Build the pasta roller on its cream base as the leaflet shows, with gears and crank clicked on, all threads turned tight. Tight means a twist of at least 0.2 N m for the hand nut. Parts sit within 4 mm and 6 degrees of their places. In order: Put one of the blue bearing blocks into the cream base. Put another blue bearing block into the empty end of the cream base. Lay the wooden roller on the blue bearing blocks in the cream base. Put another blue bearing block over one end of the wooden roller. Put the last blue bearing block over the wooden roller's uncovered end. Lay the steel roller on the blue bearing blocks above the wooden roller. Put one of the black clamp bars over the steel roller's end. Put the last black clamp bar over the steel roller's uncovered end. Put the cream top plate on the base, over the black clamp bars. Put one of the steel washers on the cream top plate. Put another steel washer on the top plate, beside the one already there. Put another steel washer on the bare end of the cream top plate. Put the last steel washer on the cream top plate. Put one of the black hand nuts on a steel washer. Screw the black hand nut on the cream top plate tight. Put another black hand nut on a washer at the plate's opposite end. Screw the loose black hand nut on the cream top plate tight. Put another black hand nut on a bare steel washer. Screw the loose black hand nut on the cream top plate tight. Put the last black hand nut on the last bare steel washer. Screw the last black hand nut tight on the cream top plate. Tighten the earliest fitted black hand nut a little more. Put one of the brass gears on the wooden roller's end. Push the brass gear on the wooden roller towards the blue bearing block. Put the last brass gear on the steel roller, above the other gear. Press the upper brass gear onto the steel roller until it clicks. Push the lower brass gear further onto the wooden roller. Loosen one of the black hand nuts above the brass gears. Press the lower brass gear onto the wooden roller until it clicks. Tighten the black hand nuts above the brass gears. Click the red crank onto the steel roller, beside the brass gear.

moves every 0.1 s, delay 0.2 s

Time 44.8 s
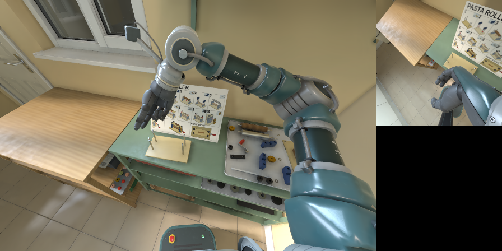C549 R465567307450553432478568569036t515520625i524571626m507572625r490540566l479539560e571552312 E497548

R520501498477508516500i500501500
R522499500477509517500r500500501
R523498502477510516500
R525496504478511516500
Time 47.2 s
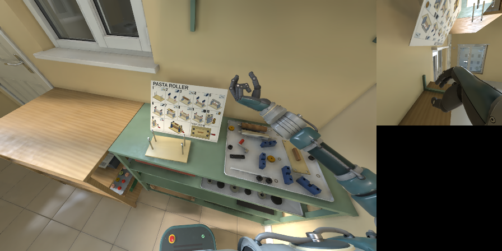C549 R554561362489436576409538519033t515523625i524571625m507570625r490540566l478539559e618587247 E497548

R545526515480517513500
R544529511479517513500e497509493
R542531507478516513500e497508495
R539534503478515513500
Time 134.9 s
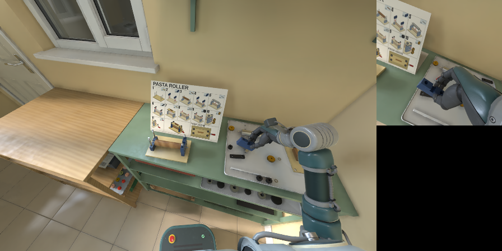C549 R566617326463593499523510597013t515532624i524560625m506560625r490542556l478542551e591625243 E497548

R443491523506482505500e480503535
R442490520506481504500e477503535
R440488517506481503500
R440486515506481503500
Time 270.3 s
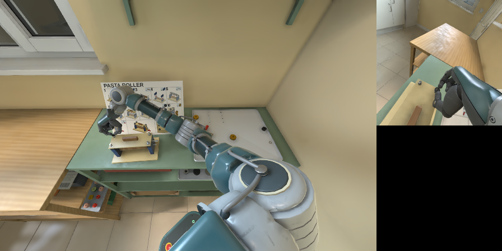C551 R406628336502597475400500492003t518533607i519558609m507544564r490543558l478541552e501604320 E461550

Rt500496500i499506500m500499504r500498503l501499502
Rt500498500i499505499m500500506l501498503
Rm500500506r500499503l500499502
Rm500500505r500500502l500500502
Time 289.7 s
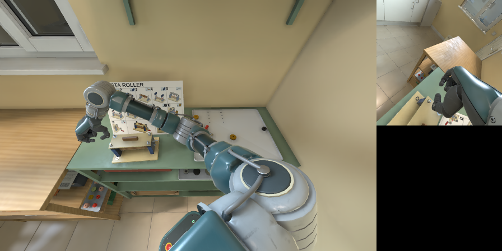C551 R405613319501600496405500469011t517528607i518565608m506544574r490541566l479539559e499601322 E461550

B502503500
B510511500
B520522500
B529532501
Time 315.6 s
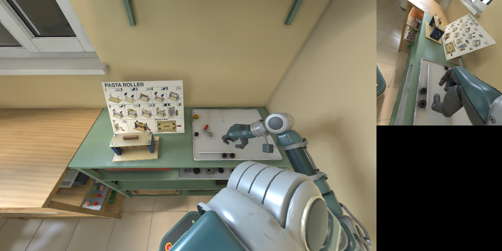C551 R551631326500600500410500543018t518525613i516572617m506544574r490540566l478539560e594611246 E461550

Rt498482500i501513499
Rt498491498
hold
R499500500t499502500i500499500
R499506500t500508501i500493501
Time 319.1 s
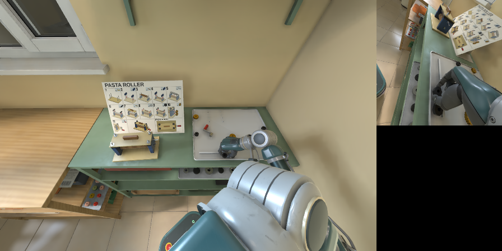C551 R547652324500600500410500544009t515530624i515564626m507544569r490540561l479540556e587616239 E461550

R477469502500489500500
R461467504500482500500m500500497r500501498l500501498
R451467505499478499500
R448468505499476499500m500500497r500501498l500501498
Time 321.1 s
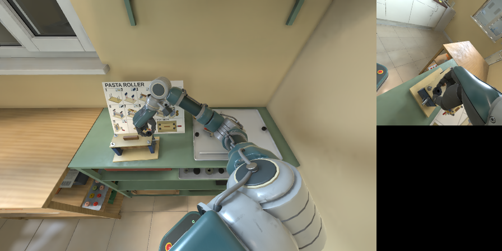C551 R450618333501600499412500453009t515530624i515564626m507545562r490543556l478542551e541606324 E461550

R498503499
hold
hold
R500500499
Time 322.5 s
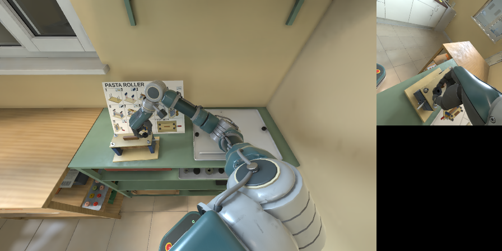C551 R447621333500600500412500453009t515530624i515564626m507545562r490543556l478542551e536607324 E461550

R505499493499500500500
R510499488497500501500
R511499486497500502500
R509499488498500501500
R504502492498500500500
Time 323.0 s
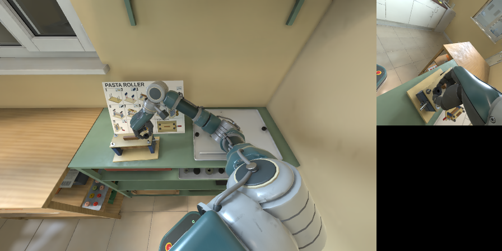C551 R449621331500600498412498453009t515530624i515564626m507545562r490543556l478542551e539607323 E461550

R500503497499500500500
R498503499
R498502499
R499502499
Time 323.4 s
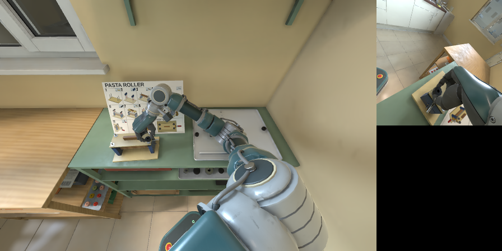C551 R451622328498600495412496453009t515530624i515564626m507545562r490543556l478542551e542609322 E461550

R499501499
R500501498
R500501498
hold
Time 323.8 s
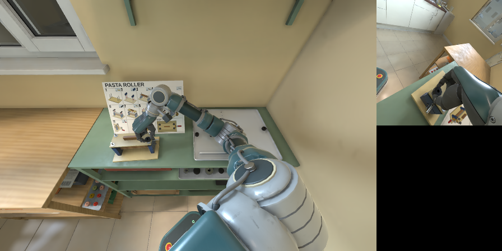C551 R451623328498600495412496453009t515530624i515564626m507545562r490543556l478542551e541609322 E461550

hold
hold
hold
hold
R500502499
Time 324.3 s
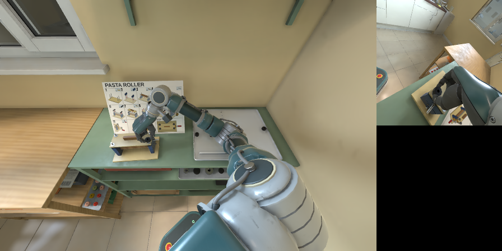C551 R451623328498600495412496453009t515530624i515564626m507545562r490543556l478542551e541609322 E461550

R500504499
R500505499
R500506499
R500506499
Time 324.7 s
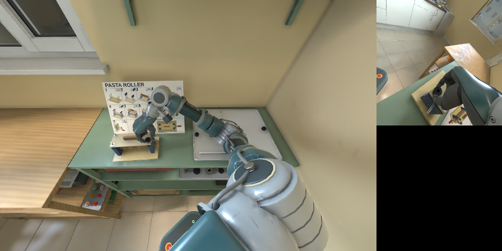C551 R451624328498600495412496453009t515530624i515564626m507545562r490543556l478542551e542609322 E461550

hold
Rt504513497
hold
R500500498
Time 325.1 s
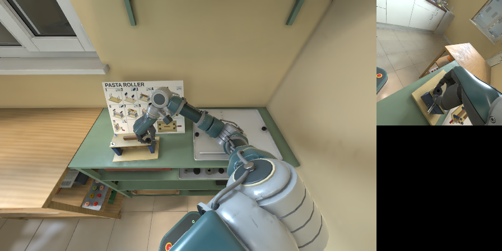C551 R451625328498600495412496453009t514530624i515564626m507545562r490543556l478542551e542610321 E461550

R499500498503500499500
R498500498505503498500
R498500498504520498500
R499500498502537500500
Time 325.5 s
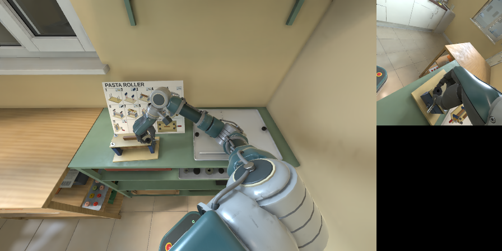C551 R451625329499600498411498454009t515530624i515564626m507545562r490543556l478542551e542610321 E461550

R500499498501545501500e513513486
R500499498501547501500
R499499498501548500500
R499499498501548500500
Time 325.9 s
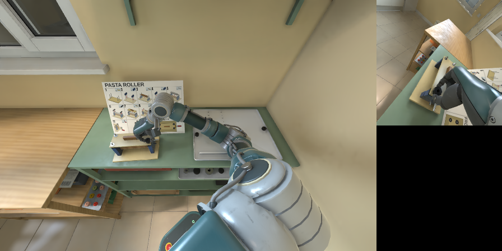C551 R450625329500600500400500505009t516530624i515564626m507545562r490543556l478542551e546612318 E461550

R499499498501548501500
R500498498501544501500t501510497i502488496
R500498498501528500500t500503499i501496499
R499499498500507499500t500499500i500501500
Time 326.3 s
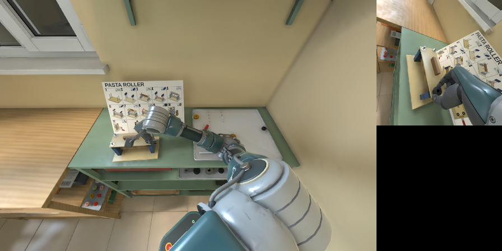C551 R450625329499600500427500568009t516530624i515564626m507545562r490543556l478542551e541619313 E461550

R500501498500479499500t500499500
R501501499500456499500t501498500i500501500
R501501499499445499500t501498500i500502500e529480514
R500499499499443500500t500495500i500505500m500499502r500499501l500499501
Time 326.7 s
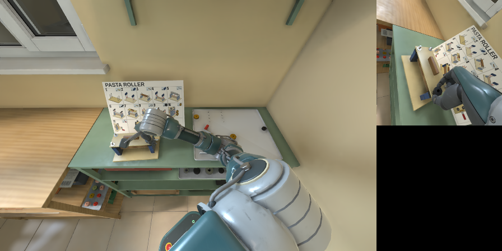C551 R451625329500600500423500563012t516529625i515566626m507545562r490543556l478542551e539620312 E461550

R499499498499443500500t499495500i500505499m500499506r500499502l500500503
R500499499499443500500i500503499m500500507r500498506l500499504e492483517
R500499500498443501500m500500506r500499504l501498506
R500498500498443501500t499504500i500497500m499500507r500498508l501498506
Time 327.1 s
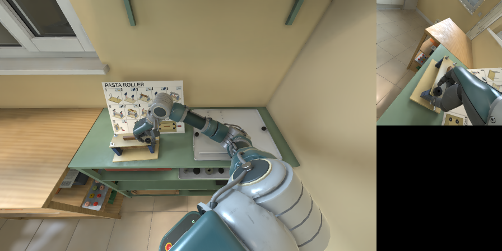C551 R450626329501600501401501486019t516524625i515571625m507544566r490542557l478542553e546612319 E461550

R500498499499443500500t499506500i500492500
R500498499499447500500i501489501e464479518
R500499499499466500500t500505500i500496500m500500501e480480514
R500499500500491500500t501500500i500497500e499485509
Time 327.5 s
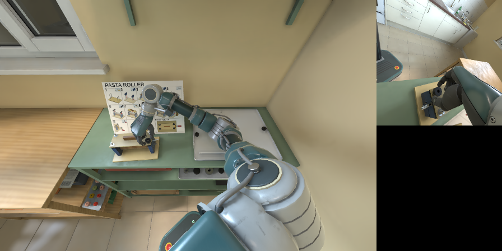C551 R450626328500600500444500417013t515527625i515567625m506544574r490540566l478539559e535605325 E461550

R501500499501521500500t500506498i500494498m500500499r500501499e523494502
R501501498501545500500t500510497i501488497m500500497r500500497l501500498
R501501497501555500500t501515496i502485495
R500500498501557500500t502513496m500500497r500500497l501500497
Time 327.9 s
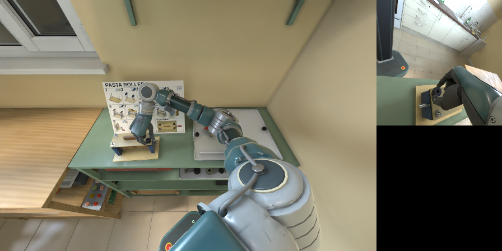C551 R451625329500600500443500418010t515529624i515564626m506544574r490540566l478539560e534599329 E461550

R499500498501558501500t504513496m500500497r500500497
R500500498501558501500m500500497r500500497l501500498
R500500498501558501500t504512497m500500497r500500497l500500498e508514489
R500499499502558501500m500500497l500500498
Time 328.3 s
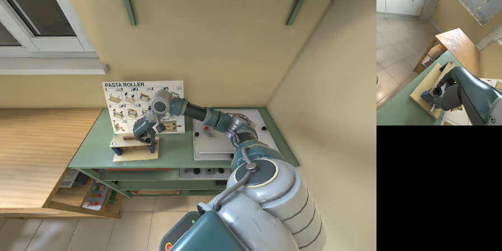C551 R450625329501600500401501487009t513530624i515564625m506544570r490540562l479540556e550601325 E461550

R500499499502558501500m500500497r500501497l500500498
R500498499502554501500t503508498i502489497r500500498
R500498499501535500500t500503499i501496499m500500501r500500501l501500500
R500498498501510500500t499500500i500501500m500500502l500500501
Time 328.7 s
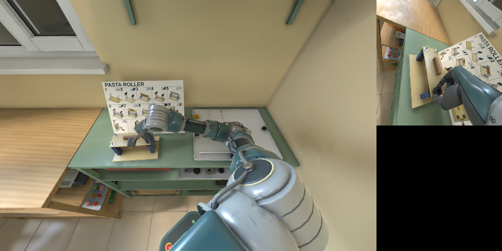C551 R450625329500600499424500565009t515531624i515565625m506544566r490540559l479540554e547608321 E461550

R501499498500480500500t499499500
R501500498500457499500t499498500i499502500l500500501
R501500499499446499500t500497500i500501500
R500500498498443500500t500495500i500503500m500500501r500500501
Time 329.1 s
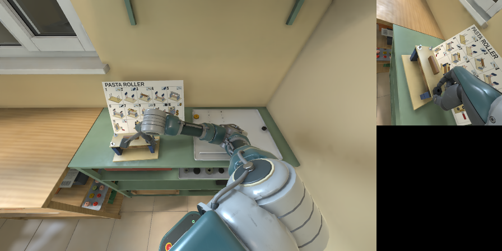C551 R451625329501600500423501563011t514530624i515568626m506544568r490540560l478540555e544610320 E461550

R499499498498443501500i501502499m500500502r500500502l500500502
R499498499499443501500t501497500m500500502r500501503l500500503
R499498500499443501500t501498501m500500502r500501503e477494510
R499499500498443501500t501502500i499498500m500499505r500500504l501500503
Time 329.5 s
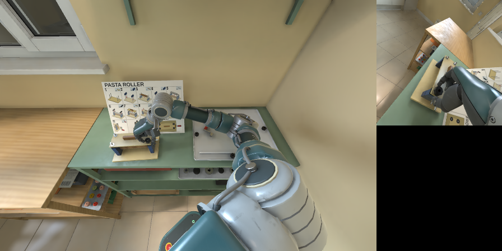C551 R450625329501600500401501486017t514525624i515571625m506544569r490540562l478539556e551601325 E461550

R499499500498443500500t501504500i500492500
R500498500499447500500t500505500i500490500
R500498499500466500500t500504500i500496500
R501499498500491500500t500503500i500501500
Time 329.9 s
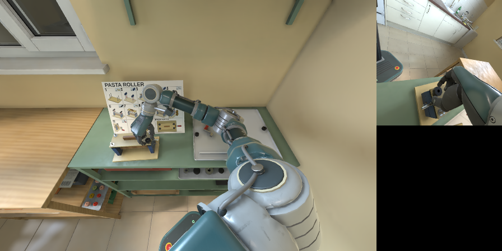C551 R450625329500600500444500417013t515526624i515567625m506543574r490540566l479539559e538598329 E461550

R501500498501521500500t501504499i501495499m500500499
R500500498501544500500t501508498i501490498m500500497r500500497l500500497
R500500497501555500500
R500500498501557501500t501507498i501490497m500500497r500500497
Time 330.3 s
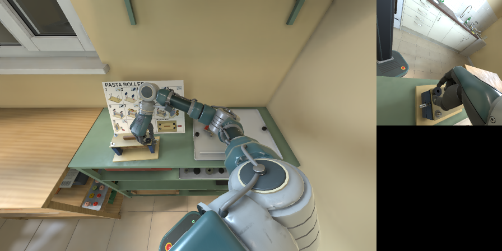C551 R451625329500600500442500418011t515528624i515566626m506543574r490540566l479539560e535597330 E461550

R499501499501556501500t501508498i501489497m500500497r500500497l501501498
R499500500502555500500t502510497i502487496m500500497r500500497l501501498
R500500500502555500500t502511497i502486496m500500497r500500497l501501498e508511490
R500500500502555501500m500500497r500500497l500500498
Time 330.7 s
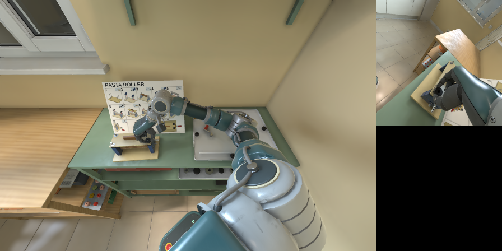C551 R450625329500600499401500486009t514530624i515565625m507543570r490540562l479540556e550600326 E461550

R500499500502556501500m500500497l500500498
R501498500502555500500m500500497r500501497l500500498
R501498499501539500500t501510497m500500497l500500498
R501498499501517500500
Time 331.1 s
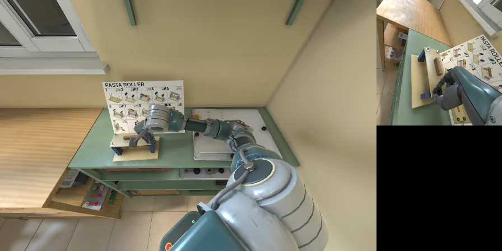C551 R450626329500600500421500562008t515530624i515565625m507543566r491540559l479540553e549606322 E461550

Rm500501498r499501499l500501499
hold
Rt501508498i502488496
Rt500503499i501495499
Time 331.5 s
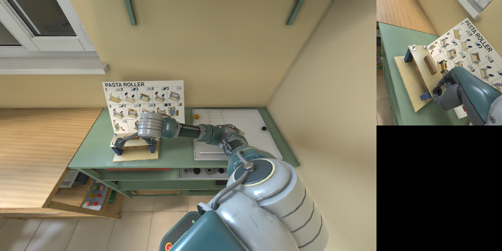C551 R450626329499600500439500579009t515531624i515565626m507544563r490541556l478541551e542611320 E461550

R502499500501499499500t500499500i500501500m500499501r501499500l500499500
R502499500501484498500
R501500500500465498500t499498500i499501500
R500500499499455499500t499497500i500501500
R500500498498452500500t499496500i500503500
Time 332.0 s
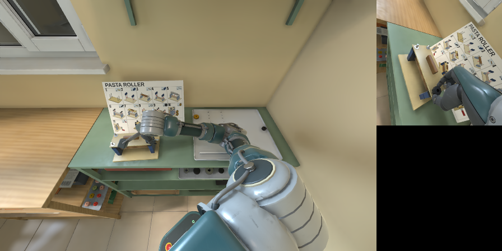C551 R451625329501600501427500569011t516529624i515567626m507544564r491541556l478541551e543610321 E461550

R499500498498452500500t500497500
R499499499498452500500i501502499
R499499499499452500500t500499500i500501499m500500502r500500502l500500502
R500498499499452501500m500500505r499500503l500500503
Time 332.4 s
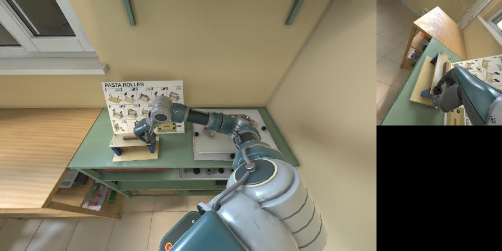C551 R451626329502600501400502507016t515526624i515570626m507543564r491540556l478541551e552601325 E461550

R500498499498452501500t500498500m500500506r499499504l500499503
R500498500498453500500t500500501m499500509r499500508l501499507
R499499500499453500500t500506501i500494501
R499499499499454500500t500509501i500490501
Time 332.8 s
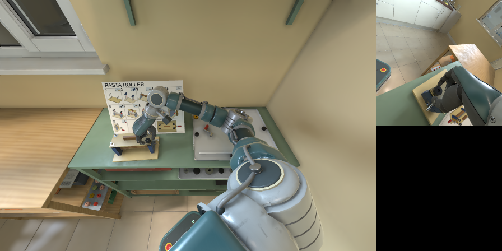C551 R451625329501600500420501440018t515524624i515571625m507543569r490540560l478540555e546597329 E461550

R500499499500468500500t500505500i500490500
R500499499500488500500i500497499
R501500499501516500500t500505498i501493498m500500499r500500499l500500499
R501500498501541500500t501511496i502488496m500500497r500500497l500500497
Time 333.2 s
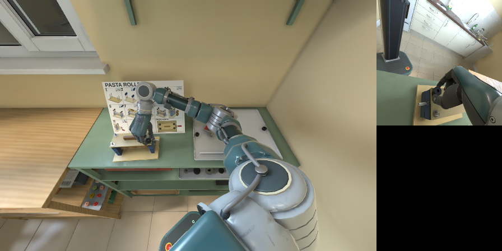C551 R451625329500600500462500407010t515529625i515566626m506543575r490540566l479539560e532596331 E461550

R501500498502554500500t501515495i502484495
R500500498502557500500t502514496m500500497r500500497l501500497
R500500498501557501500m500500497r500500497l501501498
R500500499501556501500m500500497l501501498e524507489
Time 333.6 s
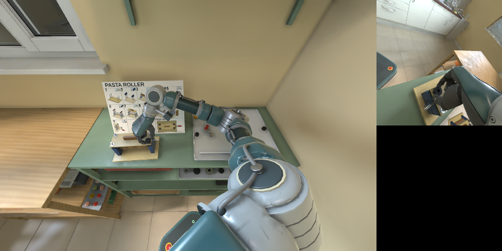C551 R451625329502600501417502444008t514531624i515566626m506543572r490540563l478539557e543597329 E461550

R500500499502555501500m500500497r500500497l500500498
R500499499502554501500m500500497l500500498
R500499499502555501500m500500497r500501497l500500498
R500499500502557500500t501512497i502485496r500500498
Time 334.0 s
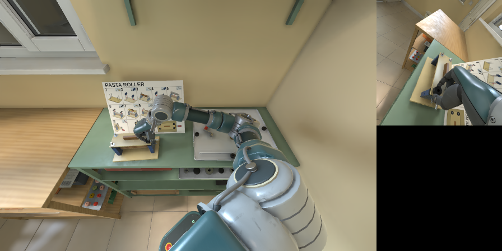C551 R451625329501600500402501521008t515531624i515566626m506544568r490540560l479540555e553600326 E461550

R500498500502543500500t500506498i501493498r500500499
R500498499502520500500t499500500i500501500m500500502r500500501l500500501
R501499499501491500500t499500500i500502500m500500502
R501500499500463499500t499499500i500502500r500500501
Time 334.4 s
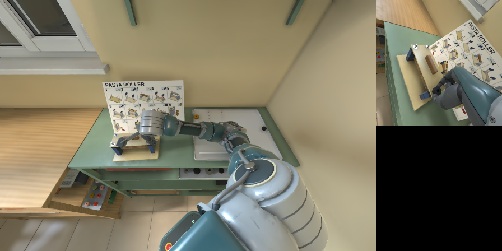C551 R451626329501600500437501578009t516530624i515565626m506544566r490540558l478540553e543608323 E461550

R501500499499448499500t499499500i500502500
R499499498498445500500t500497500i500503500
R499499498498445500500t500495500i500504500m500500502r500500502l501499502
R499499498498445500500t500495500m500500504r500499503l501499504
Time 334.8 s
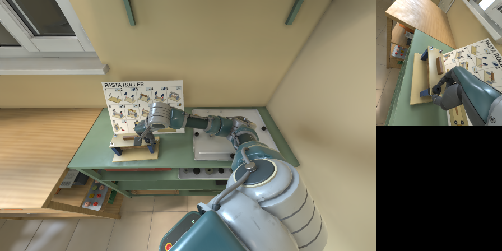C551 R451626329502600501407502536013t515529624i515570626m506544568r490540559l478540554e550603324 E461550

R499498499498445501500i500500499m500500505e484494508
R499498499497444501500t500498500i500499500m500499503r500500502l500500503
R499498499498443500500t500505500i500493500m500500503r500501504l500500502
R499498499498443500500t500505500i501489500l500500502
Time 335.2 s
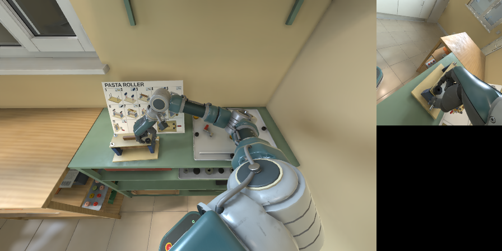C551 R451626329502600501410502457019t515524624i515572625m506543572r490539562l479539558e549597328 E461550

R499498499498453500500i500494500
R500498499499475500500t500504500i500499499
R502499499501503500500
R502500498502532500500t500503499i501492498
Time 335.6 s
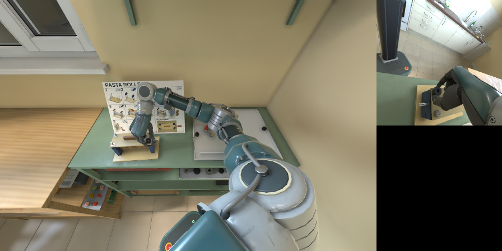C551 R451626329501600500461500408012t515528624i515567626m506543574r490540566l479539560e533595331 E461550

R501500498502550501500t501507498i502486497m500500497r500500497l500500498
R500500498501556501500t501512496i502481495l501500497
R499500499501557501500i502483496m500500497r500500497
R499500500502556501500m500500497r500500497l501501497e526508488
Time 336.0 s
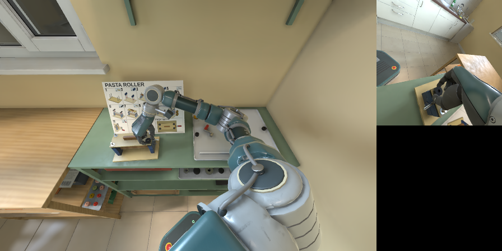C551 R451626329501600501422501437008t515531624i516566625m506543573r490540564l478539559e541596330 E461550

R499500500502556501500m500500497r500500497e513517486
R500500501502557501500i502484495m500500497r500500497l500500498
R500499501502558501500m500500497r500500497l500500498
R500499501503558500500
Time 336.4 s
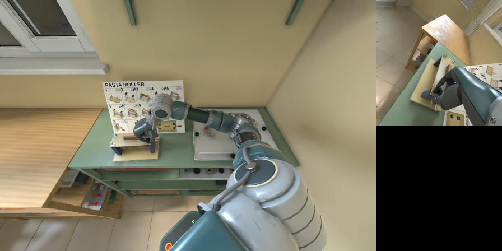C551 R450625329501600500401501514008t515531624i516565626m506543569r490540561l479540555e552600326 E461550

R501499501503549500500m500500497r500501497l500501498e469518495
R502498501502528501500
R502498500
Rm500501498r499501499l500501498
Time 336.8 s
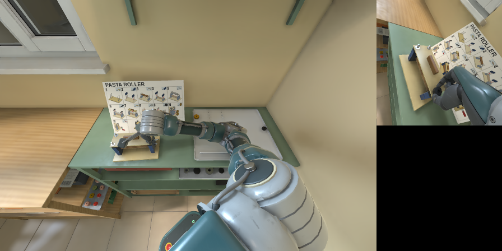C551 R451626329501600500435500576008t517530624i515564626m507543566r491541558l479541553e544608322 E461550

hold
R500499498500500500500
Rt498512497m500501499r500502499
R501499499
hold
Rt499508498i502489497
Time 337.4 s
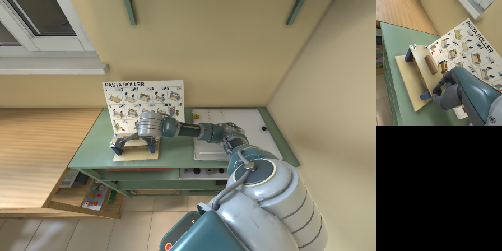C551 R450626329500600500438500578009t517531624i515564626m507545563r490543556l478542551e542609322 E461550

R502499500501501499500t500502499i501497499r500499500
R502499501501496499500t500499500i500501500
R502500501500475499500t499498500i499501500
R501501500499455499500t499498500i499502500
R501500499498447500500t500498500i500502500
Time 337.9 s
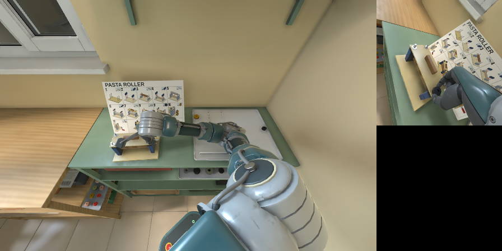C551 R451625329501600500433500574011t518529624i516566626m507545563r490543556l478542551e543609322 E461550

R500499498498446500500t499496500i500504500m500499503r500499502l500499501
R499499497498445500500t499496500i501503499m500499506r500497503l501497503
R499499498498445501500t499496500r500499506l501498505
R499498500498445501500t499498500i500500499m500500506r500499504
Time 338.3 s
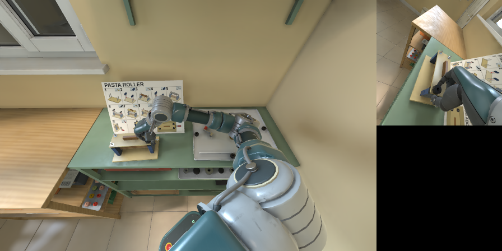C551 R451626329502600501400502507016t517526624i515571626m507545564r490542557l478541551e552600325 E461550

R499498500498444501500t499502500i500498500m500499507r500500507l500500506
R499498499498443500500t499506500i500493500
R499498499499446500500t499509500i500490500
R500499499500464500500t500503500i500496500
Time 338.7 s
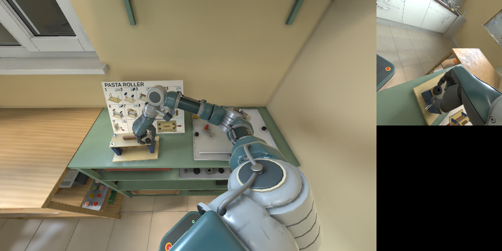C551 R450625329501600500427501432017t515525624i515571625m507543573r490540564l479539558e544596330 E461550

R501500499500488500500t500503500i500503500
R501500499501518500500t500503499i501495499m500501499
R501500498501543500500t501508498i502489498m500500497r500500497l500500498
R500500497501555500500t501511497i501485497l501500497
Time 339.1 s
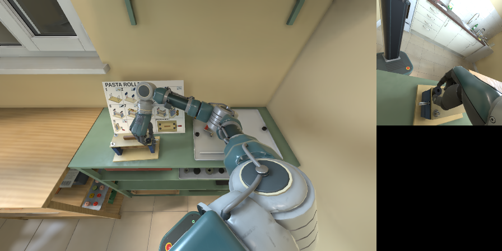C551 R451625329501600500458501409011t515530624i515569626m507543575r490540566l478539560e533595332 E461550

R500500498502557501500t502512497i502485496m500500497r500500497
R499501500502556501500m500500497r500500497l501501497
R499500500502555501500t501510497m500500497r500500497e518516485
R499500500502556501500m500500497r500500497l500500498
